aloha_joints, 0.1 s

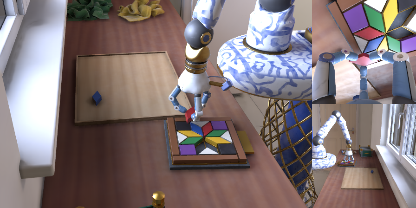R joints -42 35 -11 127 19 19 -16, 361 191 57, 0 0 -100, 86 51 0, 31, tips 0 -24 132, 20 11 132, -21 11 132. Torso joints 566. Base. Camera 640 1050 667, -17 -82 -54, -98 18 3
[-0.739, 0.608, -0.194, 2.223, 0.338, 0.337, -0.275, 0.22, 0.000, -0.024, 0.132, 0.020, 0.011, 0.132, -0.021, 0.011, 0.132, 0.566, 0.000, 0.000, 0.000]

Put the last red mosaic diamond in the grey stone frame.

[-0.861, 0.660, -0.209, 2.115, 0.346, 0.394, -0.160, 0.11, 0.000, -0.024, 0.132, 0.017, 0.011, 0.131, -0.017, 0.010, 0.131, 0.566, 0.000, 0.000, 0.000]
